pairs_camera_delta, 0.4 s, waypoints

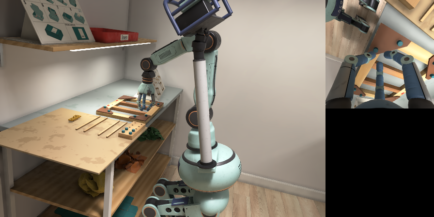R -103 -3 1479, -12 94 31, -95 -20 25, 23, tips 0 -19 147, 17 10 147, -17 10 147. Base. Camera 534, 12 -95 -31

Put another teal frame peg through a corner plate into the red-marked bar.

position x=-21 y=+42 z=-144 rotation rx=-0.6 ry=-0.1 rz=+0.1 grip=+1 thumb thumb_x=+0 thumb_y=+0 thumb_z=+0 index index_x=+0 index_y=+1 index_z=+0 middle middle_x=+0 middle_y=+0 middle_z=+0 | base forward=+0 left=+0 turn_left=+0.0
